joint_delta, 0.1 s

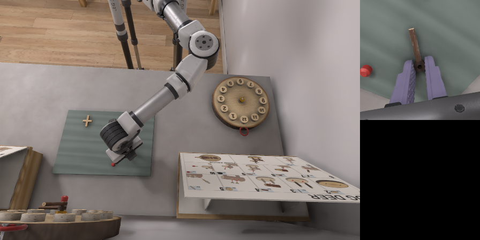R joints -37 89 99 89 90 81 89, 791 -74 801, -1 0 -100, -63 78 0, 15. Torso joints 612. Base. Camera 970 70 1558, -38 7 -92, 5 100 5

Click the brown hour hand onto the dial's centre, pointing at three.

R501500501498500501500492 B500500500
